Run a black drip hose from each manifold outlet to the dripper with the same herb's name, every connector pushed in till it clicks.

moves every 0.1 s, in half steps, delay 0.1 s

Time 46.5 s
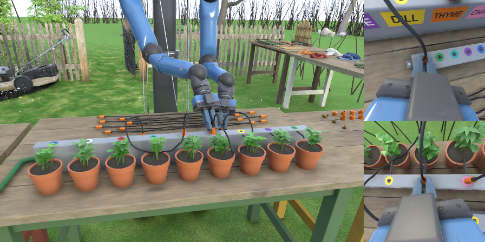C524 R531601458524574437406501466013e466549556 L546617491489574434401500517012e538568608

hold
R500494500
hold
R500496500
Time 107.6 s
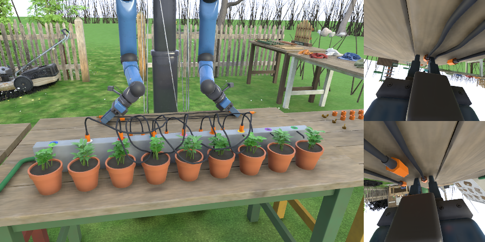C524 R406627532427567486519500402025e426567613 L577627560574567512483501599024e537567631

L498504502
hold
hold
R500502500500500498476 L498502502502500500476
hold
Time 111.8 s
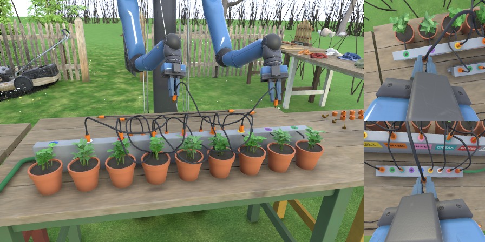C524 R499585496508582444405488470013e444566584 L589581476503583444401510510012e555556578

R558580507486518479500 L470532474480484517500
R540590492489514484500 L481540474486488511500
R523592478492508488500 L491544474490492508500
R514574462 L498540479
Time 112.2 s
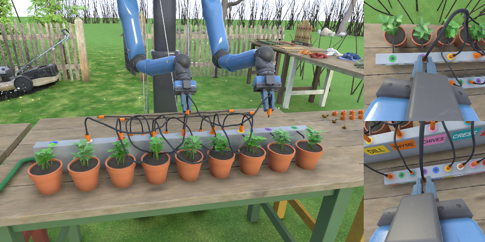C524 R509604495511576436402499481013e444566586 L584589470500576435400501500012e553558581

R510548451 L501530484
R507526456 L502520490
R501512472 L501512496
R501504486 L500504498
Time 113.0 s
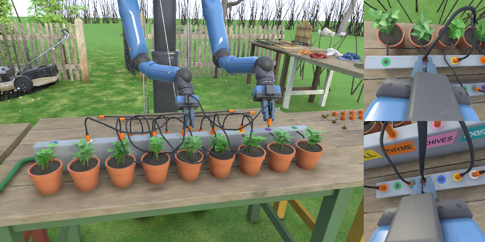C524 R511612485512576436402499481013e449564580 L585595467501576435400501500012e553557579

hold
hold
hold
hold
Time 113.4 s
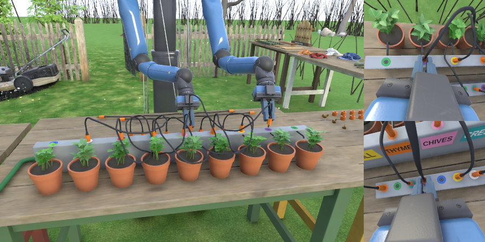C524 R511612485512576436402499481013e449564580 L585595467500576435400501500012e553557579

hold
R498502500498502500500 L502504500498500502500
R496504499496502499500 L504510503496500501500
R498506500 L504510503496500501500
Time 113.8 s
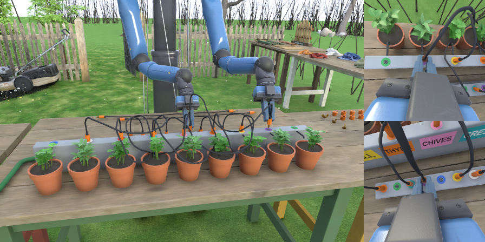C524 R510612485511575434402499482013e448564581 L585596468500575434400500500012e553557580

R500506502 L502508500
R500508500 L500510502
R498514500 L498514500
R498526500504502501500 L500528500504500501500
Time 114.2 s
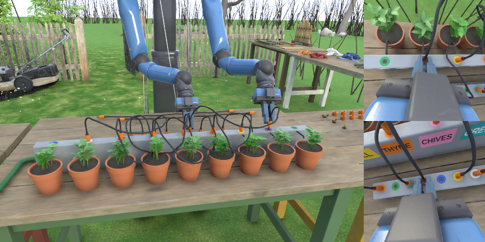C524 R510614485511574434402499482013e448564581 L585598468500574433400499500012e553557580

R496542501508502502500 L502546500508498502500
R493554503511500504500 L502562500512498502500
R491564502515500507500 L502572502516500503500
R491564502517502507500 L502574502518500503500
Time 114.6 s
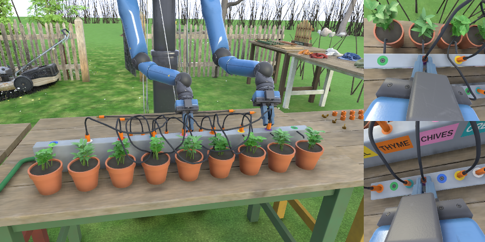C524 R510617485512575434402500482013e450563579 L585601468500574433400499499013e554556578

R491554502 L502562502
R494536501509502504500 L502542500512500500500
R496518501504500503500 L500520500506500499500
R498504500502500502500 L500506500502500500500
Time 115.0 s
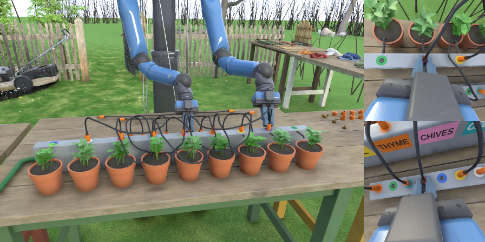C524 R510617485512574434402500482013e449564580 L585601468500574433400499499012e554557580

R498496500 L500496500500500500500
R500494500500500500500 L500494500
hold
hold
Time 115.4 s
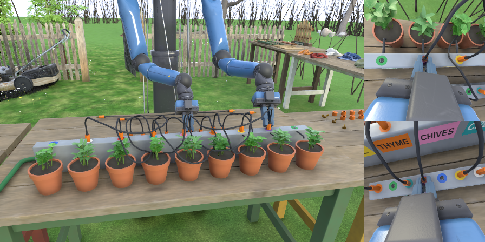C524 R510617485511575435402500482013e448565580 L585601468500574433400499500012e553558581

R500500500 L500500500
R500506500498500500512 L500506500500500500512
R500504500 L500504500
R500502500 L500502500
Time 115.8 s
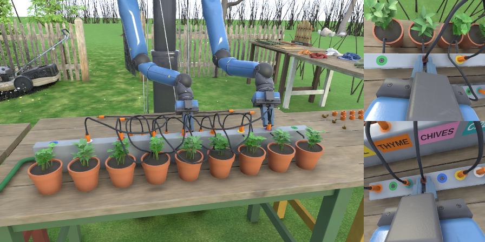C524 R510617485512574434402500482013e449564580 L585601468500574433400499500012e553557580

R500500500 L500500500500500500500
L500498500
R496494507 L501492506
R495488517 L499484514500502498500
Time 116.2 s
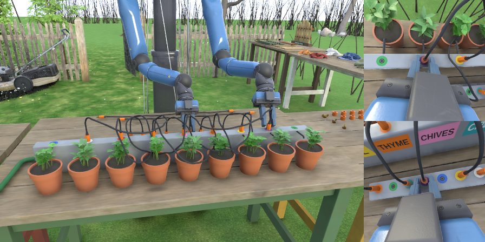C524 R510616485512574434402500482025e448565581 L585600468500574433400499500024e553558581

R494482531503496505500 L499470524505504495500
R494474542506490509500 L498458530512508492500
R489470547511484516500 L501448527517514485500
R485466546514478521500 L502442523522518482500
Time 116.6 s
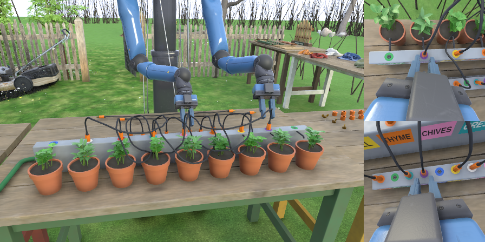C524 R508611494511578439403494475025e445566585 L585591474501579439400506506024e553558582

R482460539516476522500 L499442524524520480500
R477456532516476523500 L500450531524522480500
R472452527516476523500 L499466545524522480500
R471452525518476524500 L498484561524520480500
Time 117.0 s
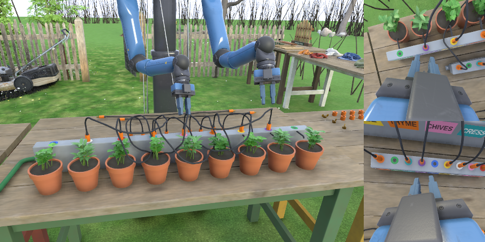C524 R503601501507586450412482456025e444566586 L585581481505588454405518524024e554556578

R466460526518476524500 L498496573524520480500
R460474529516476523500 L499502577524520480500
R453492532516476523500 L499510577524520480500
R446506534516476523500 L499518575527520479500
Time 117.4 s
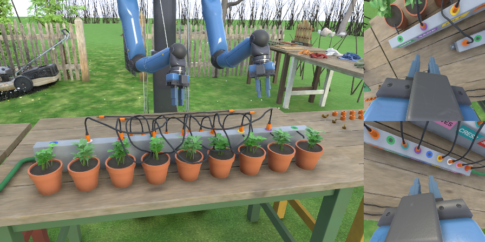C524 R495596508499593462426474438025e443566585 L585581498514594469413527542024e551560584

R442512536516476523500 L499526575527520479500
R440516537516476523500 L500532573524520480500
R442518537514476523500 L500534573524520480500
R442518537512476523500 L500534573524520480500
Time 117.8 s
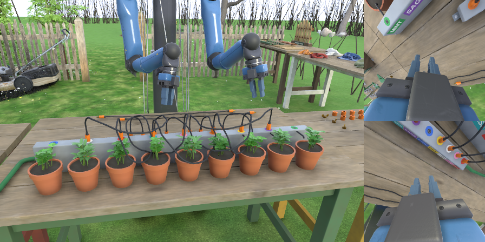C524 R482599516489595472445471422025e438567590 L585587514525595484426530560024e546564593

R442518536512474521500 L500534573524520480500
R442516534512474521500 L500534571525520478500
R440516535512476523500 L500534571525520478500
R440518535512476523500 L502532572524520480500
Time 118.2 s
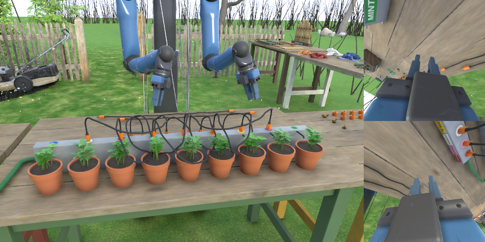C524 R469603524478595478466471410025e432568597 L586595531539592496442528576024e541567605

R442516536512474523500 L502532572524520480500
R442516536511474525500 L500532571524520480500
R442516534513476525500 L501532569522518480500
R442516534513476525500 L501530567522518480500
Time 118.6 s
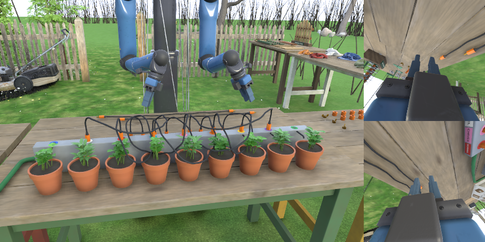C524 R456607532465592481490476403025e427568604 L586602547553585506458520588024e536568619

R445516532514476523500 L501530567524518480500
R447520530516478523500 L501532565524520480500
R452526527517480526500 L501536559522520482500
R459532524517482526500 L500538551520518483500
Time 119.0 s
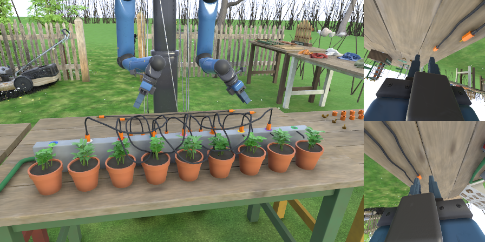C524 R444611539451586485510488401025e422567609 L586610561566574511474509596024e534567633

R467536522516486522500 L502540543517514485500
R474538517513492515500 L501542535514512489500
R484532509507496507500 L500536522509506494500
R491522504 L500528512
